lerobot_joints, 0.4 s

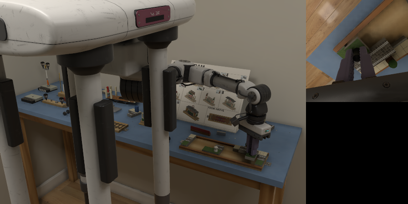R joints -7 84 95 121 -83 -89 96, 486 -330 61, 0 1 -100, 50 87 1, 12. Torso joints 677. Base. Camera -561 -545 655, 79 49 -36, 52 -86 -2
{"j1.pos": -7.4, "j2.pos": 83.9, "j3.pos": 94.9, "j4.pos": 120.8, "j5.pos": -82.5, "j6.pos": -89.5, "j7.pos": 96.3, "grip.pos": 11, "t1.pos": 676.8, "forward.pos": 0.0, "left.pos": 0.0, "turn_left.pos": 0.0}

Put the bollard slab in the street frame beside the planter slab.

{"j1.pos": -7.5, "j2.pos": 83.2, "j3.pos": 96.0, "j4.pos": 120.9, "j5.pos": -80.5, "j6.pos": -88.5, "j7.pos": 96.1, "grip.pos": 0, "t1.pos": 676.8, "forward.pos": 0.0, "left.pos": 0.1, "turn_left.pos": 0.0}
